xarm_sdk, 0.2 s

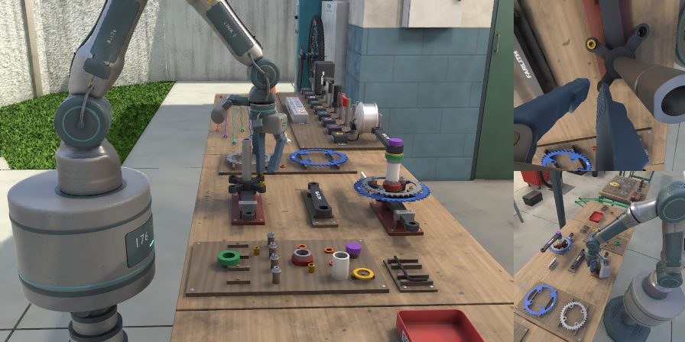R 425 183 76, 0 0 -100, -98 22 0, 17. Base. Camera 756 -1114 513, -25 92 -32, 97 26 0
arm.set_servo_cartesian([424.7, 183.5, 75.8, -179.8, 0.1, -102.6])
arm.set_gripper_position(163)
base.move(0.0, 0.0, 0.0)

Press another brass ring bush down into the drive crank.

arm.set_servo_cartesian([422.4, 182.6, 58.4, -180.0, -0.1, -102.6])
base.move(0.0, 0.1, 0.0)
